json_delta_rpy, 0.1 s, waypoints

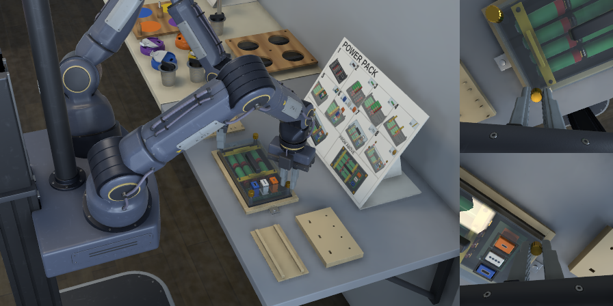R 510 -147 56, 0 0 -100, 65 -76 0, 15. L 408 75 57, 0 0 -100, -50 -86 0, 15. Base. Camera -120 -1261 1169, 30 72 -63, 93 -37 2

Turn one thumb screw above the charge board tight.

{"right": {"position": {"x": -0.2, "y": 0.0, "z": 0.1}, "rotation": {"roll": 0.0, "pitch": 0.1, "yaw": -30.7}, "grip": 0.08}, "left": {"position": {"x": -0.5, "y": 0.4, "z": 0.1}, "rotation": {"roll": 0.0, "pitch": 0.0, "yaw": -30.7}, "grip": 0.08}, "base": {"forward": 0.7, "left": -0.6, "turn_left": 0.0}}
